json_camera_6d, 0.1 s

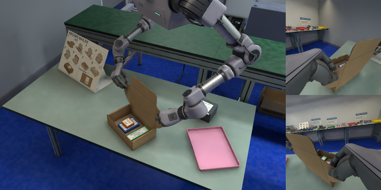R -96 -53 1468, 52 83 18, -61 51 -61, 2, tips 15 36 124, 21 53 126, 5 52 125, -11 40 66, -27 38 60. L 90 105 1288, -27 16 95, 92 -25 30, 1, tips 15 -36 125, 21 -53 126, 5 -51 125, -11 -40 66, -27 -37 59. Base. Camera 1112, 1 -76 -65
{"right": {"position": [-0.096, -0.053, 1.468], "rotation": [0.597, -0.208, -0.775, -0.609, 0.511, -0.607], "gripper": 0.002, "thumb": [0.015, 0.036, 0.124], "index": [0.021, 0.053, 0.126], "middle": [0.005, 0.052, 0.125], "ring": [-0.011, 0.040, 0.066], "little": [-0.027, 0.038, 0.060]}, "left": {"position": [0.090, 0.105, 1.288], "rotation": [-0.281, -0.956, 0.079, 0.921, -0.246, 0.301], "gripper": 0.001, "thumb": [0.015, -0.036, 0.125], "index": [0.021, -0.053, 0.126], "middle": [0.005, -0.051, 0.125], "ring": [-0.011, -0.040, 0.066], "little": [-0.027, -0.037, 0.059]}, "base": [0.000, 0.000, 0.000]}

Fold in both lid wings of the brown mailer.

{"right": {"position": [-0.099, -0.051, 1.467], "rotation": [0.657, -0.267, -0.705, -0.485, 0.565, -0.667], "gripper": 0.000, "thumb": [0.017, 0.052, 0.119], "index": [0.021, 0.047, 0.123], "middle": [0.005, 0.046, 0.121], "ring": [-0.011, 0.040, 0.063], "little": [-0.027, 0.038, 0.057]}, "left": {"position": [0.087, 0.106, 1.286], "rotation": [-0.177, -0.978, 0.107, 0.969, -0.154, 0.195], "gripper": 0.000, "thumb": [0.017, -0.055, 0.117], "index": [0.020, -0.040, 0.121], "middle": [0.005, -0.044, 0.120], "ring": [-0.011, -0.040, 0.063], "little": [-0.027, -0.037, 0.057]}, "base": [0.000, 0.000, 0.000]}
